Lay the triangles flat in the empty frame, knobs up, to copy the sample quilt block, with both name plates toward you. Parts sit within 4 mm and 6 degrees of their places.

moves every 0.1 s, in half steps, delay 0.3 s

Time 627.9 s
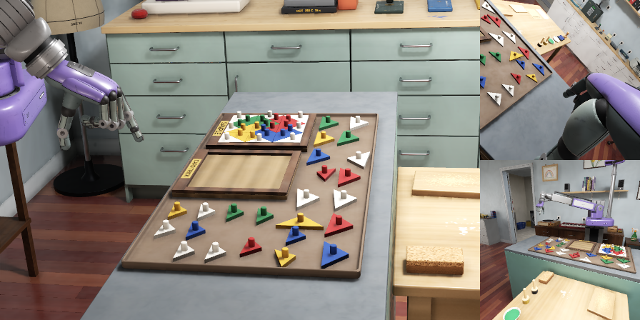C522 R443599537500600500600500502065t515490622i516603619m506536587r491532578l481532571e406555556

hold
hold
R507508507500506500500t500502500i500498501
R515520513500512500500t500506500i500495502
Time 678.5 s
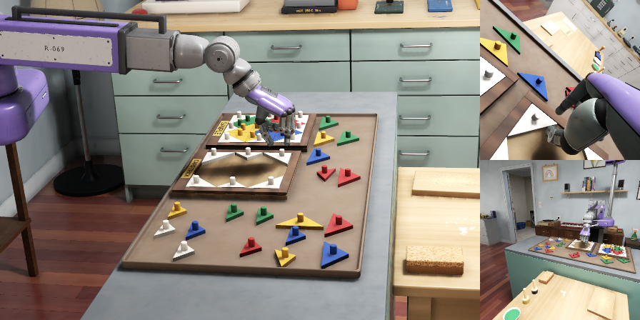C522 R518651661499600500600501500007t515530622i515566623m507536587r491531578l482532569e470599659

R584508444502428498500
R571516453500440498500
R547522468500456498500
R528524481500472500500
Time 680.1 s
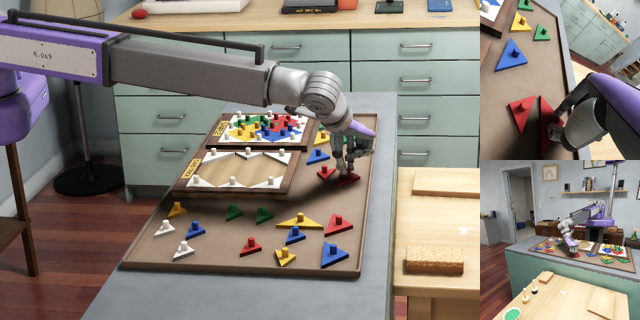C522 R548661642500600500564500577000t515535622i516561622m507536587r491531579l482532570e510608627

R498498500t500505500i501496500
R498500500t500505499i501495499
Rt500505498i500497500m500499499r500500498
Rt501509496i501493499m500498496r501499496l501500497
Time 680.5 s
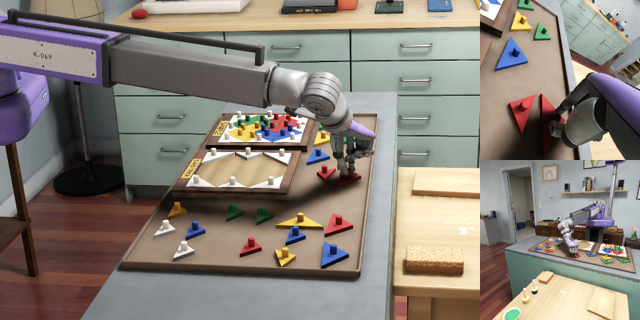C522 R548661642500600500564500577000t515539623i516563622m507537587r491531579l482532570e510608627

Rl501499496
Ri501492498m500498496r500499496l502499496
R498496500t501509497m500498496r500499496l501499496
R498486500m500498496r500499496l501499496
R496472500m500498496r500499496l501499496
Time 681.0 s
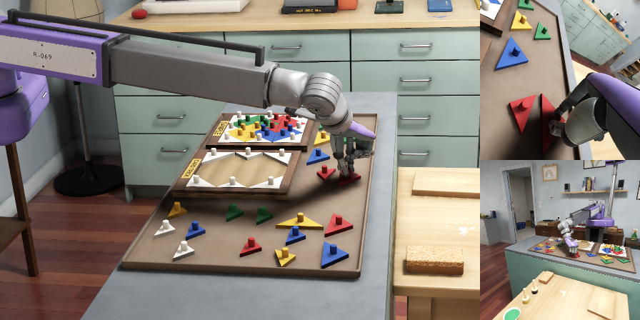C522 R548662642500600500564500577000t515540622i516562622m506536585r492530575l483531566e510609627

R494458501500504500500i501494499m500498496r500499496l501500497
R492448503500512500500m500498496r500499496
R481452510500528500500
R468462515500546500500i501492499m500499496r500500496l500501499
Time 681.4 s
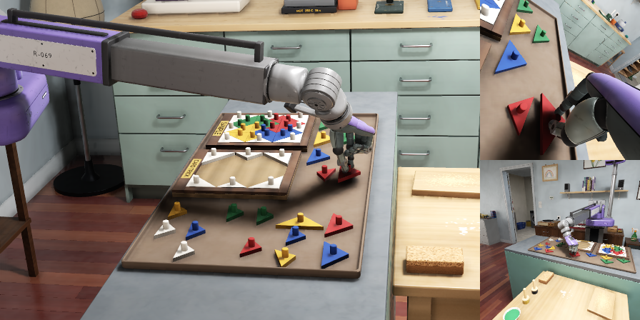C522 R548657642500600500565500576000t516540622i516562622m506535582r492529571l484530561e509604627

R454480524500568500500m501499496
R445492529500586500500
R439496532500596500500i501494499m500499496r500500497
R439498532500598500500
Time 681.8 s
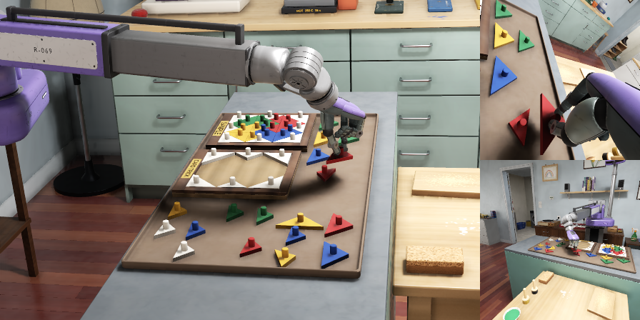C522 R542649645500600500586500551000t516539622i516562622m506534579r492529568l483531559e496598636

R439498532500598500500m500499496r500500497
R439498532498598500500
R441500532498596502500
R441500532498596502500
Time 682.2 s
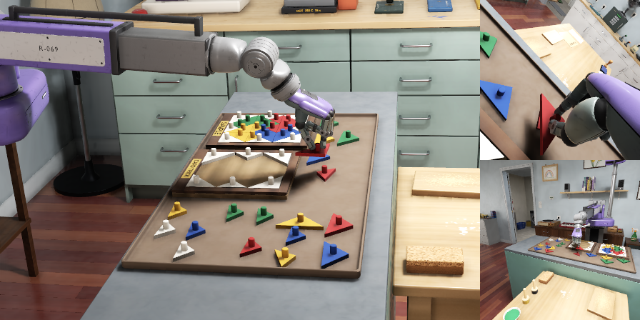C522 R529649652500600502599500483000t516539622i516562622m506533575r492529567l483531559e477597658

R441498530498598502500
R441498528498596502500
R447498527498586502500
R456500522498572504500
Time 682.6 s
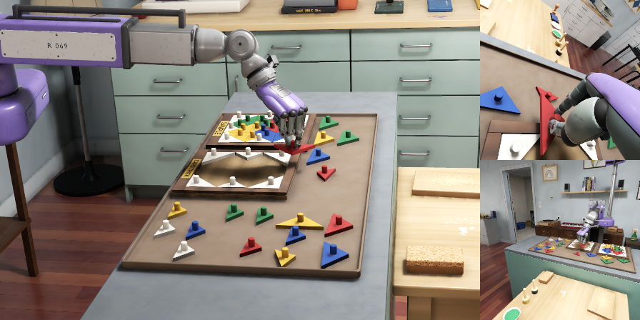C522 R517649659501600501564501423000t516539622i516562622m507533574r492529566l483531559e471597679

R466504515500554504500
R477512512500536504500
R485528507500520502500
R494538501500510502500
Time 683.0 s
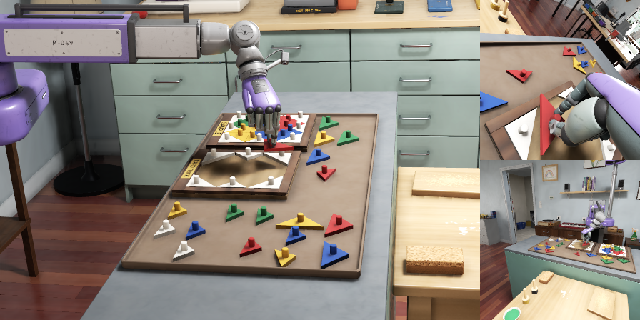C522 R507649663501600500517500401000t516539622i516562622m507533574r492529566l483531559e473597690

R498526500
R498508500
hold
hold
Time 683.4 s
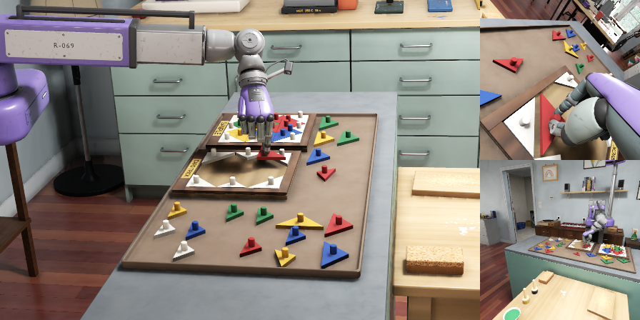C522 R506655664500600500507500400000t516539622i516562622m507533574r492529566l483531559e475602691

R500500498
R500502496
R498504496
R498508498
R498510500
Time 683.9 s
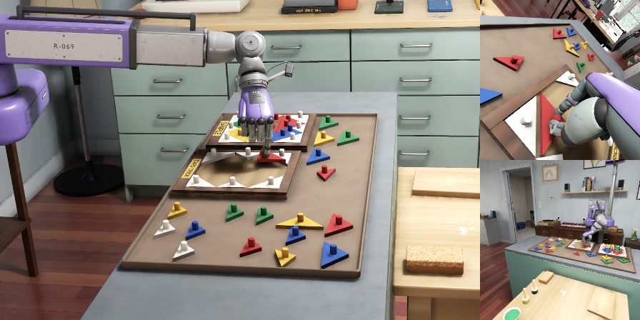C522 R506656664500600500507500400000t516539622i516562622m507533574r492529566l483531559e475603691

R498508500
R502504502
R503502506
R501502506
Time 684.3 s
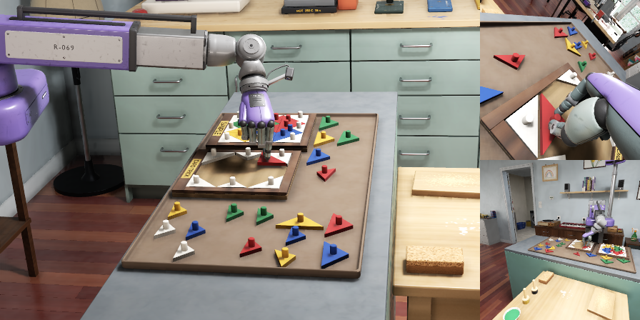C522 R506658664500600500507500400000t516539622i516562622m507533574r492529566l483531559e475604691

R500502502
hold
hold
R498498498t500507497i500495499m500500499l501500500
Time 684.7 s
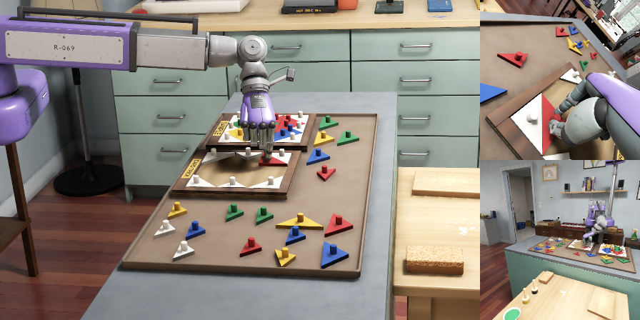C522 R506659665500600500507500400000t516539622i516562622m507533574r492529566l483531559e476605692

R498496498t500502499i500498500r500500499l501500500
Rt500499500i500501500m500500501r500500501l500500501
R498500500m500500501r500500501l500500501
R498500500t500499500i500501500r499500500
Ri500501500r500500499
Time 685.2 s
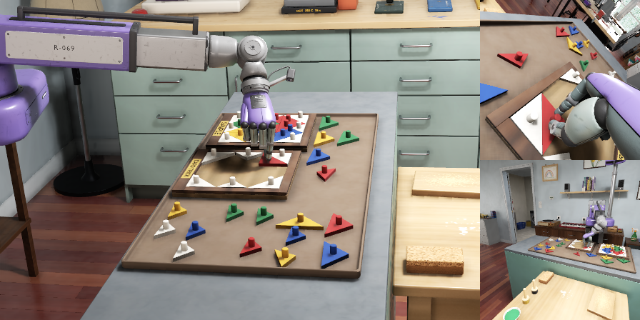C522 R506658665500600500507500400000t515539622i516562622m507533574r492529566l483531558e476605692

R498494498t500497500i499503501
R498490498t500492500i499506501m500501504r500500503l500500502
R498476498m500502508
R502464498500498498500i500502500l500499506
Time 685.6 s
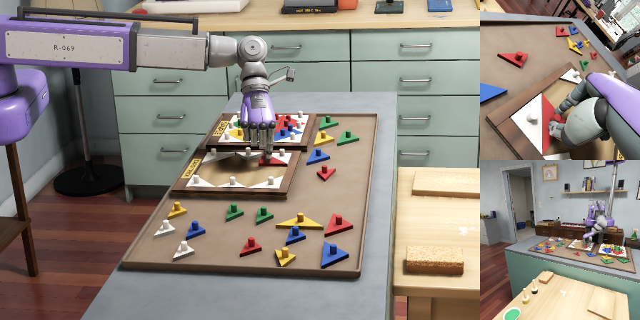C522 R506658665500600500507500400000t515537623i516564622m507533575r492529567l483531559e476605692

R513464491500488498500t500497499i500499500m500502507r500501503l500500505
R528476483500474500500i500498500r500501503l500500506
R549486471500458500500i500498500r499501503
R566494462500444500500m499501502r499501503l500500504
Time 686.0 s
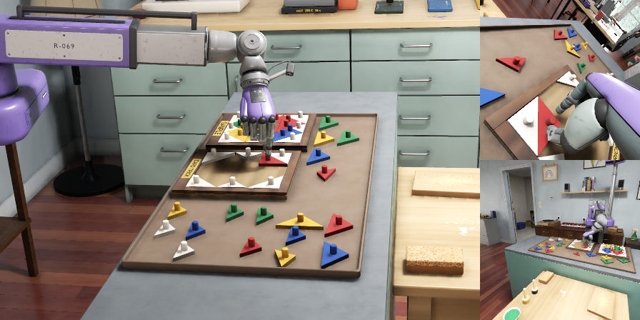C522 R507653665501600500508500400007t515530623i515568623m507535582r492529571l483531562e476600691

R577498453500434498500r499501503l500501502
R579500451500432498500r500501503l500501502
R573506457500438498500m500500501l500501502
R562514464500446496500l500501502
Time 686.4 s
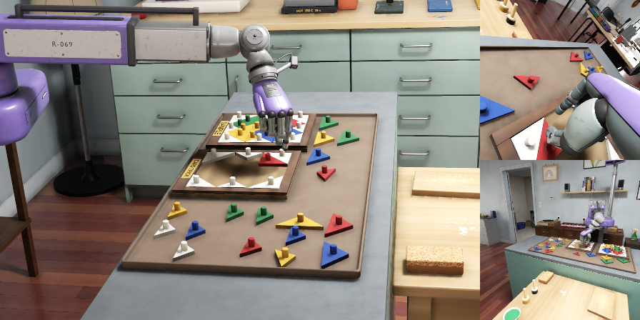C522 R519651659499600500541501409008t515529622i515566623m506536586r491530575l482531567e480599681

R543522472500460496500l500501502
R526524482500476498500
R513516493500488498500
R502506496
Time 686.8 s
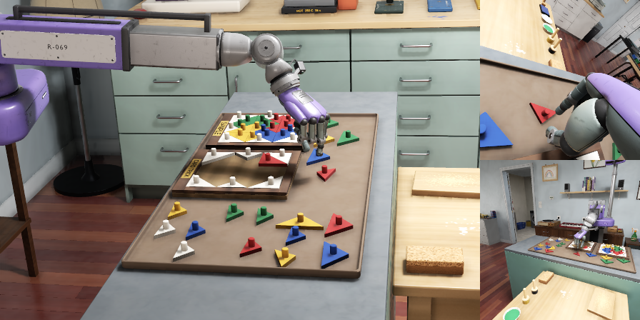C522 R534653650500600500575500434008t515529622i515566623m506536587r491531578l482532569e486601668

hold
hold
R496510502t500501501i500498500
R496522502t500504500i501495499
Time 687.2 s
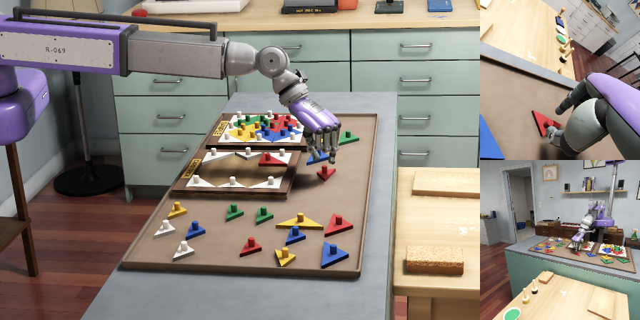C522 R536656649500600500580500441008t515529622i515566623m506536587r491531578l482532570e487604666

R498522502t500505500
R498514500t500505500
R498506500t500504500i500502500
Rt500504500i499504501
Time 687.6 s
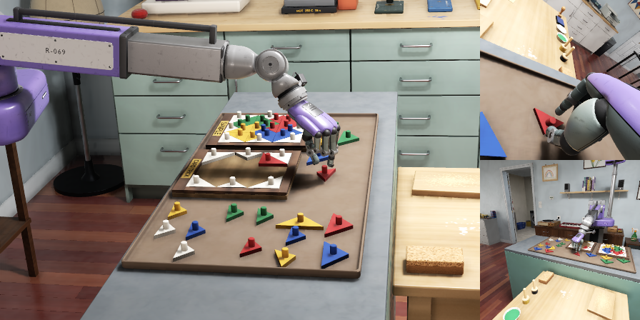C522 R536660649500600500580500440004t515531622i516563622m506536587r491531578l482532570e487607666

Rt500504500
Rt500504500
Rt500504500i500498500
R498500500t500504500i501496499
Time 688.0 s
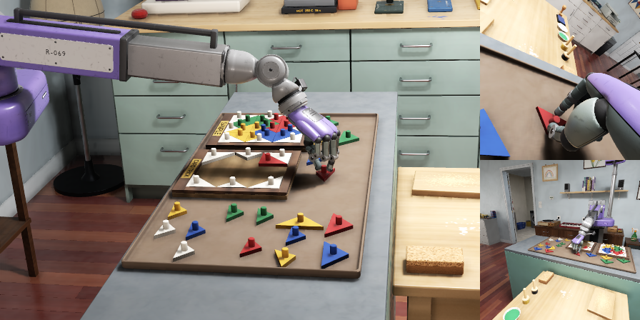C522 R536661649500600500580500440000t515536622i516564622m506536587r491531578l482532570e486608666

Rt500504500i501495499
Rt500501499i500499500
Rt500506497i500496499m500499498r500499498l501500499
Rt501508496i501493499m500498496r500499496l501499496
